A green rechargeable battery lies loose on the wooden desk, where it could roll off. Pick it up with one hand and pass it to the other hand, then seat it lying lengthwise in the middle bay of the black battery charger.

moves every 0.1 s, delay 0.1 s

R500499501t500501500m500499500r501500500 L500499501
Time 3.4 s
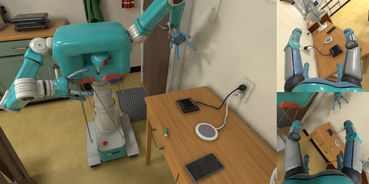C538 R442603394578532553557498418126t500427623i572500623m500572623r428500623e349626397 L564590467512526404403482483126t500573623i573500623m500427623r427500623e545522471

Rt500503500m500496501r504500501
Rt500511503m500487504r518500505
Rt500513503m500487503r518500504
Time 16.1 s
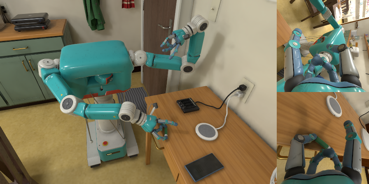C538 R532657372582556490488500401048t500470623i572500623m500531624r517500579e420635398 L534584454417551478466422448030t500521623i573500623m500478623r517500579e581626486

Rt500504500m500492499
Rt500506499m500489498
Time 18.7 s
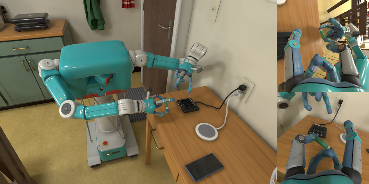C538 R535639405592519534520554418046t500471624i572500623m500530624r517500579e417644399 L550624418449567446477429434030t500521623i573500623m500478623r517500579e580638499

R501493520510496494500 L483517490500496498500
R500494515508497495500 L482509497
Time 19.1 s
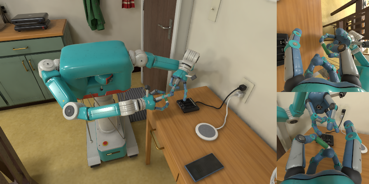C538 R536637411591508540527561426046t500471624i572500623m500530624r517500579e418648402 L543629415452568444478429433030t500521623i573500623m500478623r517500579e579639499

hold
R499499501
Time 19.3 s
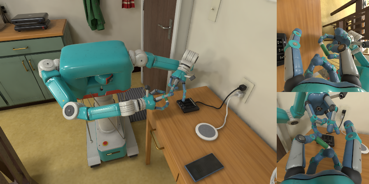C538 R536637411591508540528562426046t500471624i572500623m500530624r517500579e418648402 L543629415452568444478429433030t500521623i573500623m500478623r517500579e579640499

hold
hold
hold
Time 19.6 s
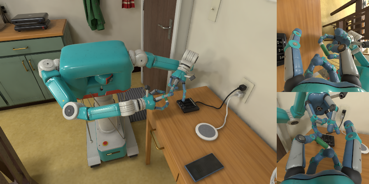C538 R536637411591508540527562426046t500471624i572500623m500530624r517500579e417648402 L543629415452568444478429433030t500521623i573500623m500478623r517500579e579640499

L500499501
hold
L500498501
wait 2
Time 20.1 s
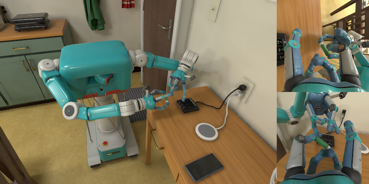C538 R536637411591508540527562426046t500471624i572500623m500530624r517500579e417648402 L543629415452568444478429433030t500521623i573500623m500478623r517500579e579640499

hold
L494501503499500500500
L489503504497500499500
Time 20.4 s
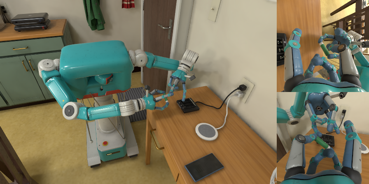C538 R536637411591508540527562426046t500471624i572500623m500530624r517500579e417648402 L543629415452568444478429433030t500521623i573500623m500478623r517500579e579640500

L488504504
L489503502
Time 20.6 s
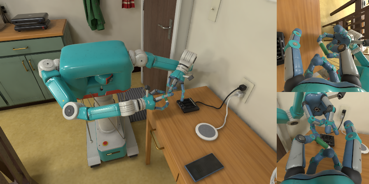C538 R536637411591508540527562426046t500471624i572500623m500530624r517500579e417648402 L540630415452567443477428434030t500521623i573500623m500478623r517500579e579641500

L491502501
L493501500
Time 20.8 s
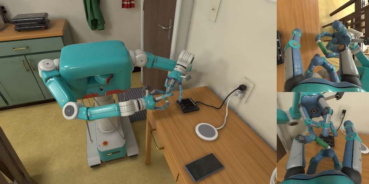C538 R536637411591508540527562426046t500471624i572500623m500530624r517500579e417648402 L538631416453567443477428435030t500521623i573500623m500478623r517500579e578642500

L496500500499500500500
hold
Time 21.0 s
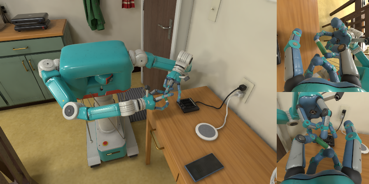C538 R536637411591508540527562426046t500471624i572500623m500530624r517500579e417648402 L536632416453567443477428435030t500521623i573500623m500478623r517500579e578642500

L500499501
hold
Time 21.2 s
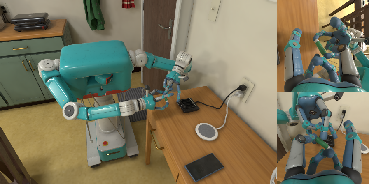C538 R536637411591508540527562426046t500471624i572500623m500530624r517500579e417648402 L536632416453566442477427435030t500521623i573500623m500478623r517500579e578643500

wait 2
L499499500
hold
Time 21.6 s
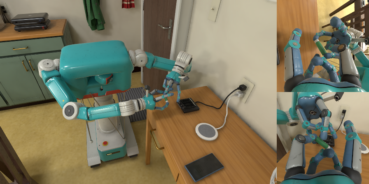C538 R536637411591508540527562426046t500471624i572500623m500530624r517500579e417648402 L536632416453566442477427435030t500521623i573500623m500478623r517500579e578643500

hold
hold
Lt500489500m500507501
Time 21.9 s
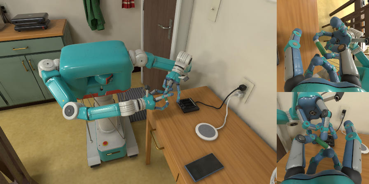C538 R536637411591508540527562426046t500471624i572500623m500530624r517500579e417648402 L536632415453566442477427435030t500521623i573500623m500478623r517500579e578643500

hold
Lm500507501
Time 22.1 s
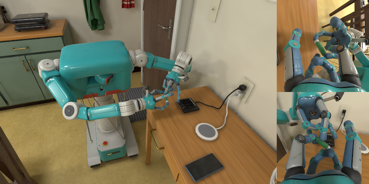C538 R536637411591508540527562426046t500471624i572500623m500530624r517500579e417648402 L536632415453566442477427435018t500514624i573500623m500482624r517500579e578643500

Lm500508499
Lt500497499m500506499
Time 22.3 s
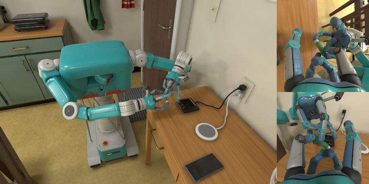C538 R536637411591508540527562426046t500471624i572500623m500530624r517500579e417648402 L536632415453566442477427435014t500512624i573500623m500485624r517500579e578643500

Lt500495498
Lt500494498m500507498
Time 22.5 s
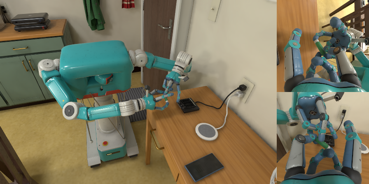C538 R536637411591508540527562426046t500471624i572500623m500530624r517500579e417648402 L536632415453566442477427435011t500511624i573500623m500487624r517500579e578643500

Lt500493497m500509496
Lt500493496m500512494
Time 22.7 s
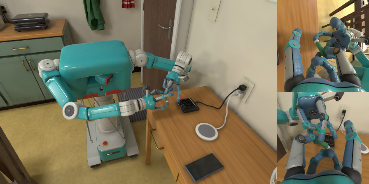C538 R536637411591508540527562426046t500471624i572500623m500530624r517500579e417648402 L536632415453566442477427435009t500511623i573500623m500488624r517500579e578643500

Lm500513493
Lt500493495m500514492
Lm500515492
Rt500491500m500508500
Rt500484499m500512500
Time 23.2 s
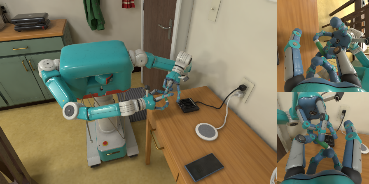C538 R536637411591508540527562426046t500471624i572500623m500530624r517500579e417648402 L536632415453566442477427435009t500511623i573500623m500488624r517500579e578643500

Rt500481499m500512500
Rt500493500m500507500
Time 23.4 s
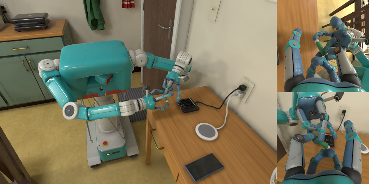C538 R536637411591508540527562426058t500463624i572500623m500534624r517500579e417648402 L536632416453566442477427435009t500511623i573500623m500489624r517500579e578643500

Rt500503500m500501500
Rt500507500m500498500
